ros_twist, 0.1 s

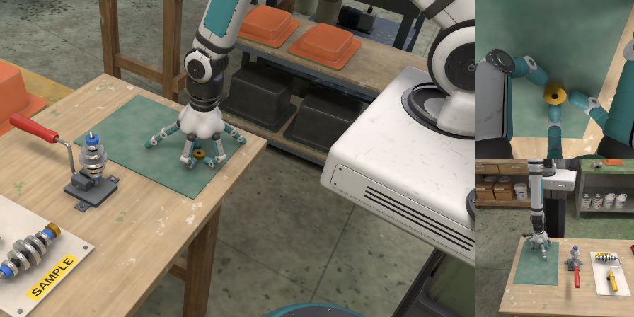R 504 44 1, 0 0 -100, -73 69 0, 38, tips 0 -27 132, 112 -36 130, 16 22 133, -16 22 132, -113 -37 129. Base. Camera 27 708 709, 37 -66 -65, -81 -57 12

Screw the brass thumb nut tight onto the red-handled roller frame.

twist: {linear: {x: 0.000, y: 0.000, z: 0.000}, angular: {x: 0.00, y: 0.00, z: 0.00}}
gripper: {position: 0.037}
thumb: {thumb_x: 0.000, thumb_y: 0.018, thumb_z: 0.002}
index: {index_x: 0.000, index_y: 0.000, index_z: 0.000}
middle: {middle_x: -0.010, middle_y: -0.016, middle_z: 0.000}
ring: {ring_x: 0.010, ring_y: -0.016, ring_z: 0.000}
little: {little_x: 0.000, little_y: 0.000, little_z: 0.000}
cmd_vel: {linear: {x: 0.000, y: 0.000}, angular: {z: 0.00}}
